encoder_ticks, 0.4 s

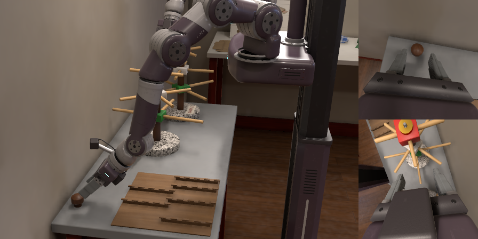R joints 14 23 23 113 55 38 -144, 400 -158 332, 8 50 -86, 99 -17 -1, 72. L joints 37 74 39 54 133 36 13, 520 415 62, 71 -1 -71, -1 -100 0, 54. Torso joints 872. Base. Camera 70 1538 763, 15 -91 -38, -99 -17 1
2213,2306,2307,3336,2673,2485,414,72,2470,2895,2494,2663,3558,2458,2196,54,872,0,0,2048

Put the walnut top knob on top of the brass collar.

2213,2307,2307,3335,2673,2485,415,72,2467,2914,2488,2644,3575,2452,2198,54,872,0,0,2048
